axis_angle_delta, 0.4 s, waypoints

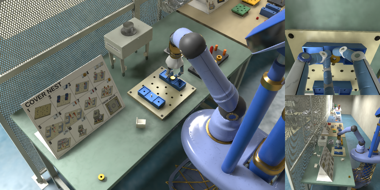R 448 -99 56, 0 0 -100, -88 47 0, 10, tips 0 -11 143, 13 1 144, -10 -10 137. Base. Camera -165 778 1146, 45 -47 -76, -72 -69 0

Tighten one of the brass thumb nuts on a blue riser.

position: -0.5 0.5 0.1; rotation: 0.17 0.22 -0.96 1.4; gripper: 1.3; thumb: 0.0 1.9 -1.1; index: -2.8 -1.1 -1.9; middle: 2.2 0.0 -1.1
base: 0.0 0.0 0.0
